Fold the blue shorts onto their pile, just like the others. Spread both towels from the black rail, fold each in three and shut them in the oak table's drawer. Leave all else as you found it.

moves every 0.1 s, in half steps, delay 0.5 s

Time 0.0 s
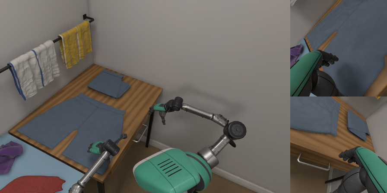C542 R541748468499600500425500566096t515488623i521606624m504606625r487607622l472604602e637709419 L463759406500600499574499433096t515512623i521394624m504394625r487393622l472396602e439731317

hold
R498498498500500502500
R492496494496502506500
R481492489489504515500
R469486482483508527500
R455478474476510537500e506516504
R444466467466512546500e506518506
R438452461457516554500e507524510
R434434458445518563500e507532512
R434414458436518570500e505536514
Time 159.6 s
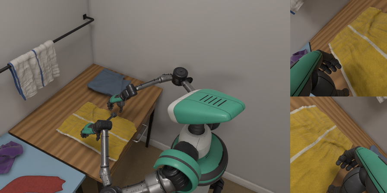C542 R472751484499600500404499529050t515514624i521579625m504579625r487580622l472581609e574697515 L448754432499600500584501445050t515485624i521421625m504420625r488420622l473418609e484737340

L502498500
hold
hold
hold
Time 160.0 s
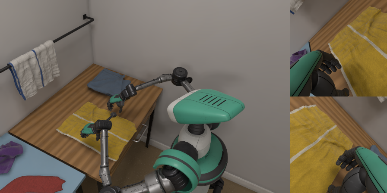C542 R472751484500600500404500529050t515514624i521579625m504579625r487580622l472581609e574697515 L447754432500600500584500445050t515485624i521421625m504420625r488420622l473418609e484736341

R508528502500504502500 L500528498e505504488
R514556503500506502500 L500558496502498502500e511514479
R518570503500508502500 L500572496
R516566501502506502500 L502568498500498502500
R510550501502504502500 L500550498500498502500
R504530500 L500532498
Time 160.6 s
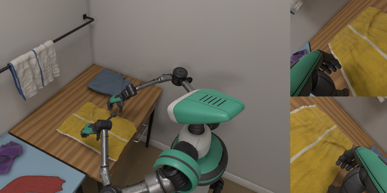C542 R472751484500600500405500530050t515514624i521579625m504579625r487580622l472581609e574697515 L448754432500600500584500445050t515485624i521421625m504420625r488420622l473418609e484736341

R502520500e500502500 L500522498
R502520500 L502520500
R500512500 L500512500
hold
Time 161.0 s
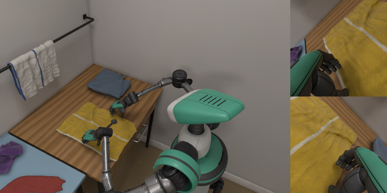C542 R475766485499600501406498534050t515514624i521579625m504579625r487580622l472581609e575703516 L448768432499600500584501446050t515485624i521421625m504420625r488420622l473418609e486740337

hold
L502498500
hold
hold
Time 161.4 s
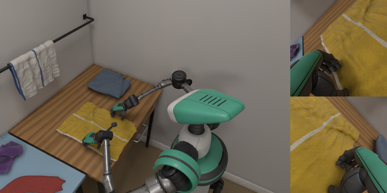C542 R475771485498600501406498535050t515514624i521579625m504579625r487580622l472581609e575704516 L448773431499600501585502447050t515485624i521421625m504420625r488420622l473418609e488742336

R500500500 L500500500
R500504500 L500504500
R500506500 L500506500
R500506500 L500506500
R500506500 L500506500
R502506500 L500506500
R502506500 L500506500
